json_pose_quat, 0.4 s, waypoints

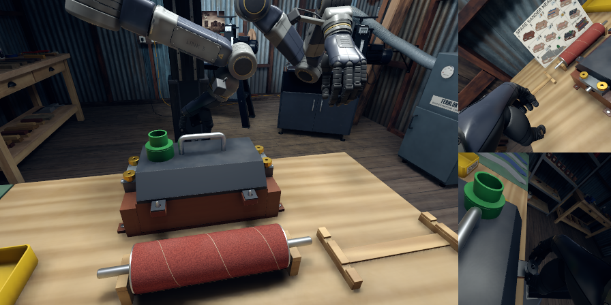R 329 8 109, 0 -1 -100, -38 -92 1, 23, tips 16 30 124, 23 68 125, 6 67 124, -10 43 56, -22 41 51. L 416 326 236, 0 0 -100, -99 13 0, 37, tips 14 -21 124, 21 -73 125, 4 -73 125, -12 -74 122, -28 -76 109. Base. Camera 931 -14 397, -86 16 -48, 18 98 0
{"right": {"position": [0.329, 0.008, 0.109], "rotation": [0.003, 0.981, -0.194, 0.000], "gripper": 0.023, "thumb": [0.016, 0.030, 0.124], "index": [0.023, 0.068, 0.125], "middle": [0.006, 0.067, 0.124], "ring": [-0.010, 0.043, 0.056], "little": [-0.022, 0.041, 0.051]}, "left": {"position": [0.416, 0.326, 0.236], "rotation": [0.000, -0.658, 0.753, -0.002], "gripper": 0.037, "thumb": [0.014, -0.021, 0.124], "index": [0.021, -0.073, 0.125], "middle": [0.004, -0.073, 0.125], "ring": [-0.012, -0.074, 0.122], "little": [-0.028, -0.076, 0.109]}, "base": [0.000, 0.000, 0.000]}

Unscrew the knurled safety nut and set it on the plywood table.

{"right": {"position": [0.330, 0.005, 0.109], "rotation": [-0.001, 0.841, -0.541, 0.004], "gripper": 0.028, "thumb": [0.016, 0.027, 0.124], "index": [0.024, 0.070, 0.125], "middle": [0.006, 0.068, 0.124], "little": [-0.021, 0.041, 0.051]}, "left": {"position": [0.416, 0.326, 0.237], "thumb": [0.015, -0.020, 0.124], "middle": [0.004, -0.074, 0.125], "little": [-0.027, -0.076, 0.109]}}
